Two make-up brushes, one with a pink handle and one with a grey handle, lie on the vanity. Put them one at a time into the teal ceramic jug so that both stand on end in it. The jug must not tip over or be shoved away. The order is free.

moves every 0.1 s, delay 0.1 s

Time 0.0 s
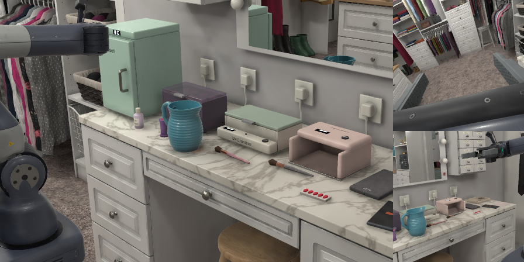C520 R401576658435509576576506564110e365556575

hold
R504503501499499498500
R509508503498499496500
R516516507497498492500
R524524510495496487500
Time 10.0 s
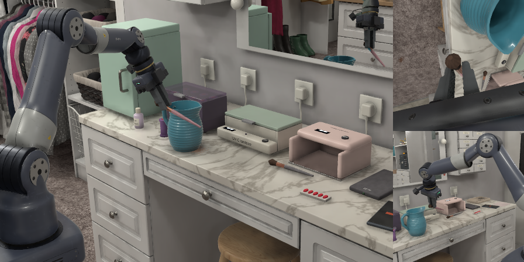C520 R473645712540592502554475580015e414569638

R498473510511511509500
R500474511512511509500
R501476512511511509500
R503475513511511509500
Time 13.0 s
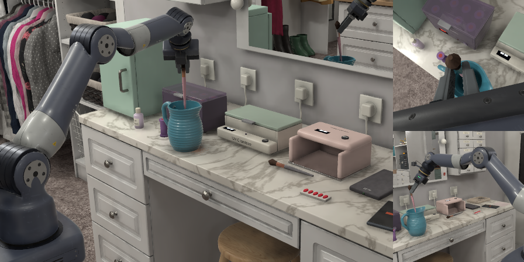C520 R486631744502579561600500497015e433580642

R499544498
R499541498
R499533498
R500525498
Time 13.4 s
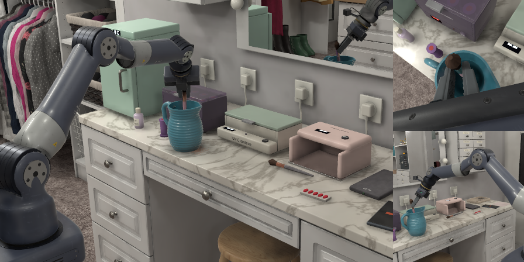C520 R486651744502579561600500497015e434583644

R500517498
R500510499
R499503499
hold
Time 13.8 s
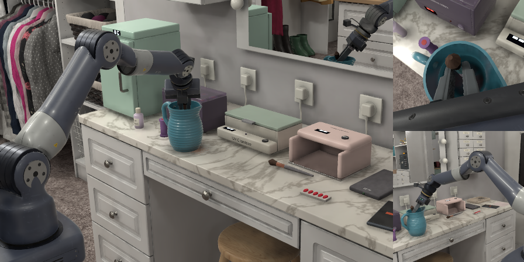C520 R486658744502579561600500497015e435585645

hold
R500499499
R500499499500500500511
R500499499
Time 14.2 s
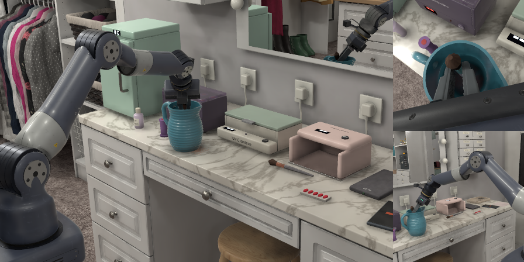C520 R486658744502579561600500497020e435585645

hold
hold
R500498498
R500490495
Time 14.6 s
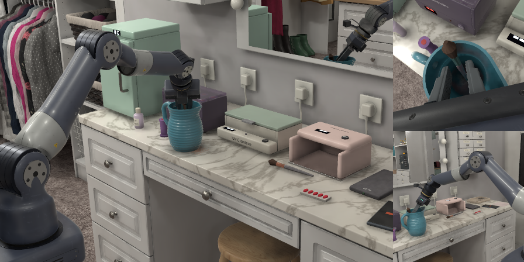C520 R486658744502579561600500497026e435585645

R500481491500499500500
R502476486497496497500
R505475482494492493500
R506481483491489491500
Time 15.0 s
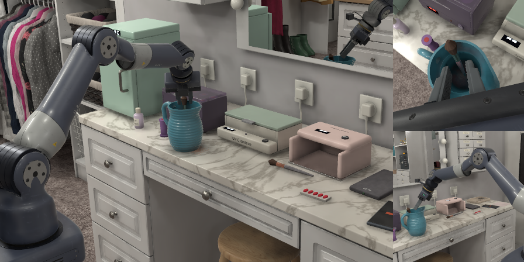C520 R487648739503581558600495503026e434580641

R507488484490488491500
R509493484490487490500
R511494483490487490506
R513496482489487490500
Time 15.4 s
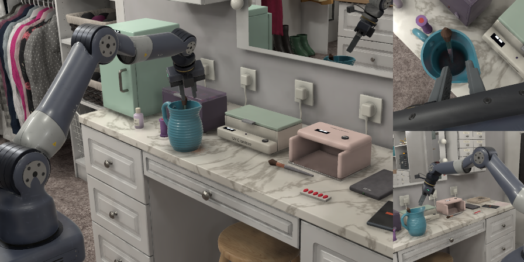C520 R491645732506589546595482524032e434581641

R515498481489487490510
R517501480490488490500
R519502479490488490513
R520504479490487490500
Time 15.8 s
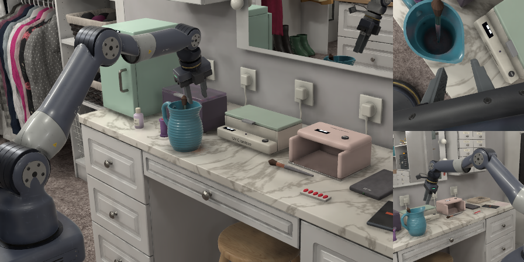C520 R499645724512594533585473545050e436582641

R522506478490487490515
R526508476490487490500
R527510475490488490513
R527512476490488490500
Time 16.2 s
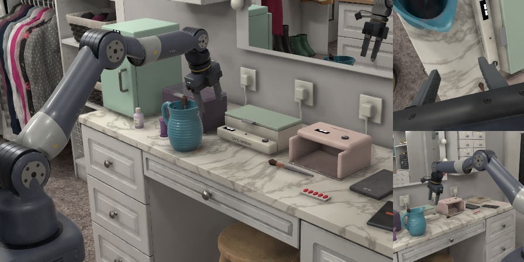C520 R510649714522595522570469565074e440584640

R529513476489487489506
R530515476490487490500
R532516475490488490500
R533518475490488489500
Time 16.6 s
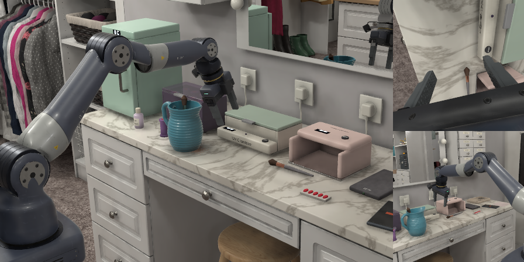C520 R524656704533593513551471581080e444587639

R533519476490487489500
R532520477490488490500
R532522479490488490500
R532522481490487490500
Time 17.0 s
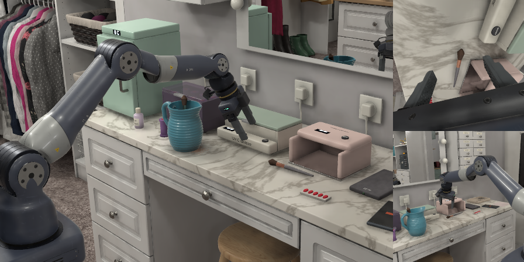C520 R539666694546588506529478593080e450592638

R531522483490487489500
R529523485490488489500
R528524487490488490500
R524521491491488490500
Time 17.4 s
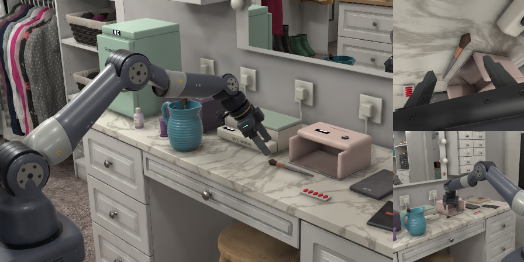C520 R553676688559581503508490599080e455600638

R519519494492489491500
R512514497494492494500
R508508499496495496500
hold
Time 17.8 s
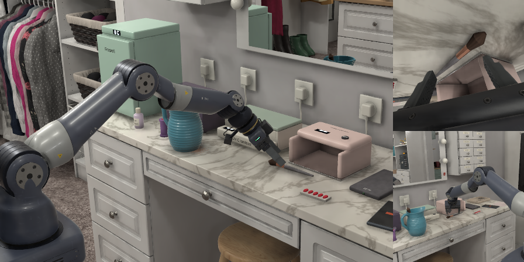C520 R559683687566575504495500600080e458605638

R500500499500500499500
hold
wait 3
R499499500
hold
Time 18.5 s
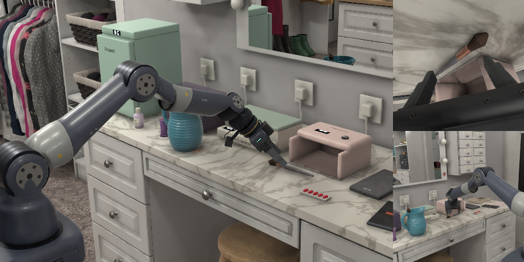C520 R559683687566575504495500600080e458605639

hold
hold
R502503500500500498500
R506507500500500497500
R508511500500500497500
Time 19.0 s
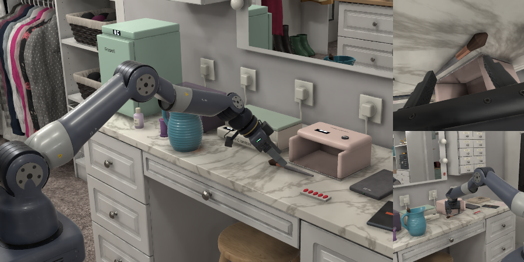C520 R560684687568573504495500600080e459607639

R509511499500500497500
R506509499
R503504498500500499496
R496501496
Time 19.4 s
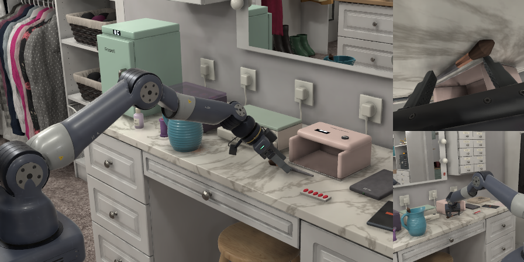C520 R563689687570571503495500600080e461611640

R490500493501500499482
R484499490501503499500
R481499488500507500470
R481499488500511500500
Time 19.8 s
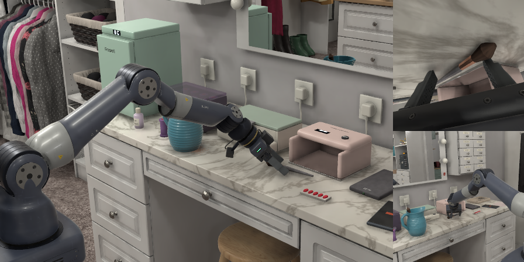C520 R559689684571571502498500600068e458605639

R483499487500515500473
R484498485499517500500
R486499485499516500482
R489500486500512500500
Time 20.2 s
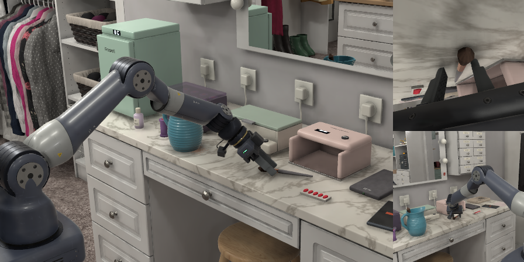C520 R552689678570570486520500598033e455603641

R493500488500507501500
R496499493
R498499497500501500500
hold
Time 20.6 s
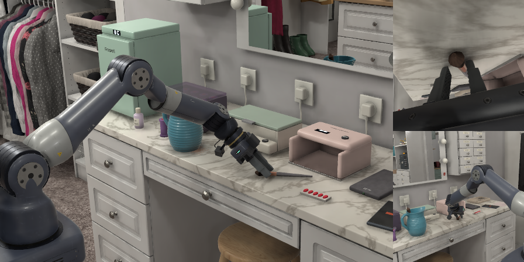C520 R549689674567571480529500596028e454602641

hold
R500499500500500500472
hold
hold
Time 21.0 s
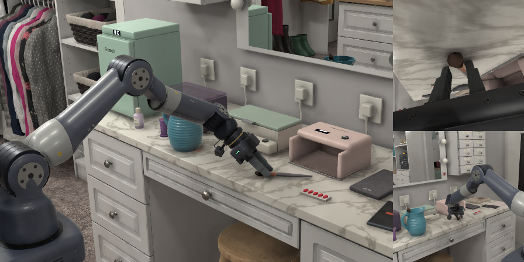C520 R549689674568571479529500596017e454602641

hold
hold
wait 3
R492494500
R484488501
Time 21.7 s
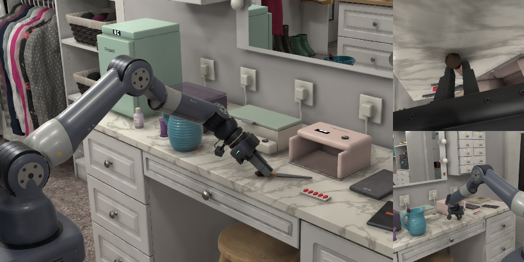C520 R549689674567571479529500596015e454601641

R473478504
R465471506
R462466508502502501500
R464465510504504503500
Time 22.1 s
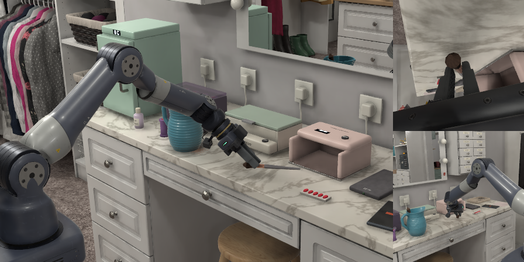C520 R536678676568571480529499596015e444588640

R468465511508507505500
R470465512511510507500
R474467513512511508500
R476468514512511509500
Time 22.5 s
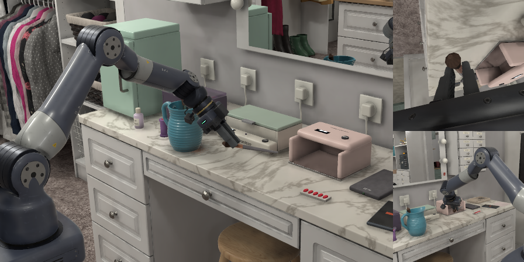C520 R522664681559578482540490591015e435578637

R478468514513511509500
R479468515513511508500
R480469517512511508500
R482469518512511508500
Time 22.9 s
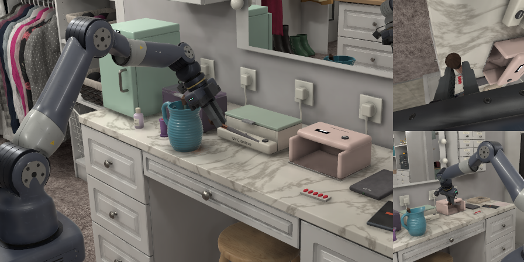C520 R512650688546588489556480580015e431573634

R484470518512511508500
R484469519513511508500
R485471520512511507500
R485472521512511507500
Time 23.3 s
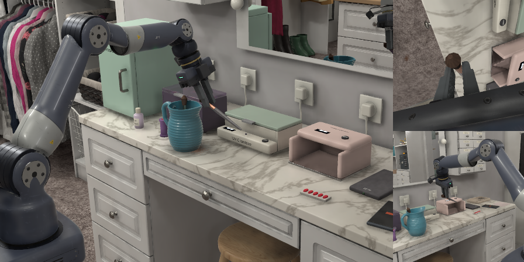C520 R505637697534594499571475565015e430573634

R486474523513511508500
R487476523513510508500
R488477524512510508500
R488479525512511508500
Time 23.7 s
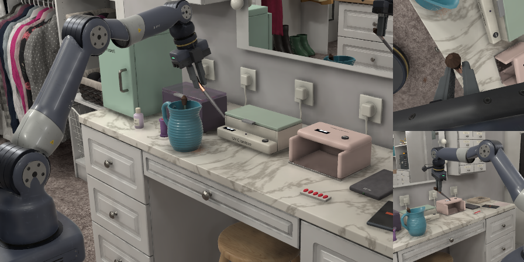C520 R498626707523597513584474547015e431574636

R489481525513511507500
R490483525513511507500
R490486527512511508500
R490488529512511508500
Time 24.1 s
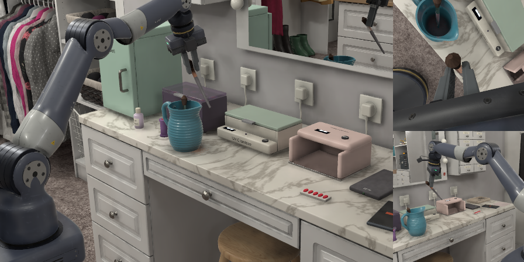C520 R493618719515595527593478528015e432578639

R491492529513510507500
R491494528513510507500
R491497529513511508500
R491500530512510507500
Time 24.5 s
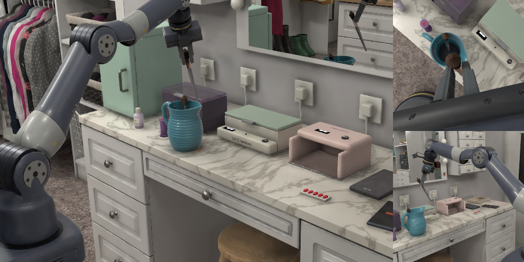C520 R489615732509590542599486508015e433581643

R494502522509508505500
R496502514507505504500
R498500506504502502500
hold
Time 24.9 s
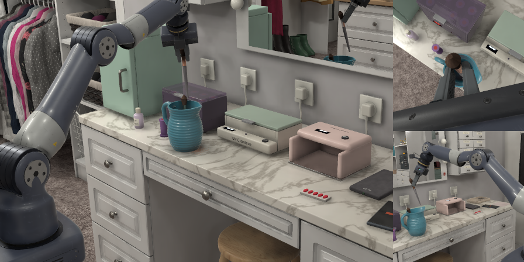C520 R487616741507585552600494497015e433582644

hold
hold
hold
R499508498
R499518499
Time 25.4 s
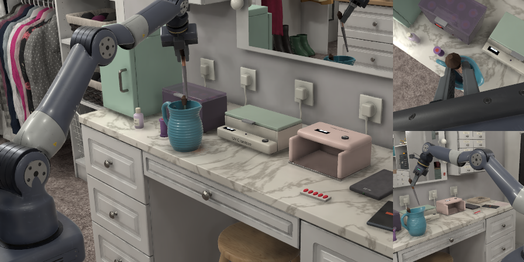C520 R487617741507585553600494497015e432582644

R498531499
R499542499
R499547498
R499547498
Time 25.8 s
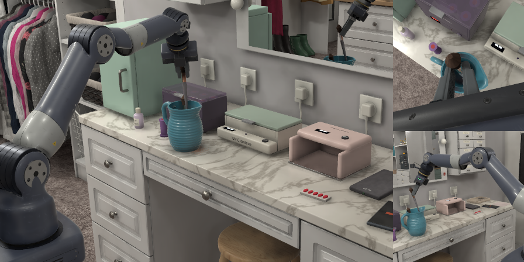C520 R486635741507585553600494497015e432581643

R499545498
R499540498
R499533498
R499524498
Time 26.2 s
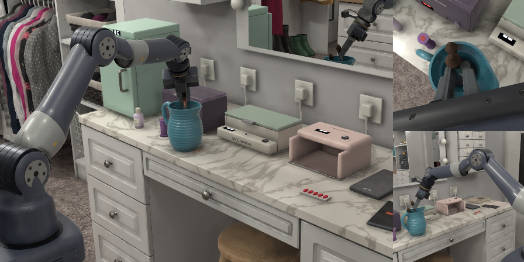C520 R486653741507585553600494497015e433583645

R500516498
R500511499
hold
R499500499
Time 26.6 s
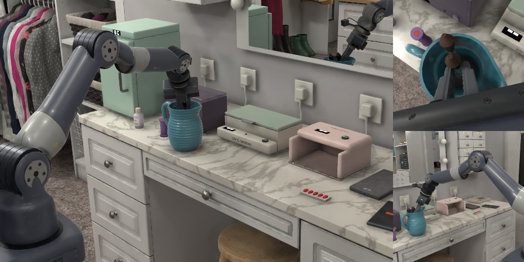C520 R486659741507585553600494497015e434584645

hold
hold
R500498499501500500511
hold
hold
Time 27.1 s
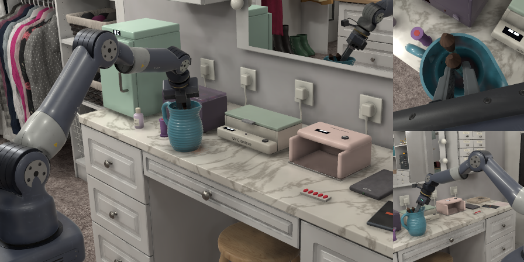C520 R486658741507584553600494497025e434584645

hold
hold
R499495497
R499488495
R499477491
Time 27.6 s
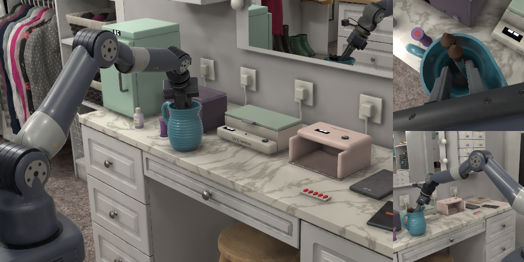C520 R486657741507584553600494497026e433583644

R499468488500500500503
R498461486
R498459485500500500524
R498458484
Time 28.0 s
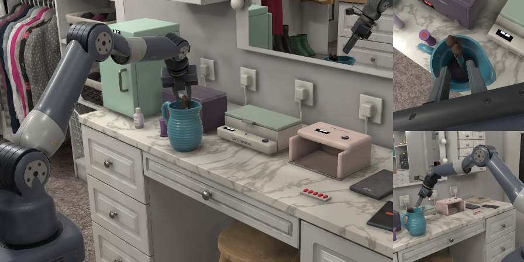C520 R485643736507584553600494497033e430576638

R497459483500500500531
R497463483
R497468485500500500515
R498479490
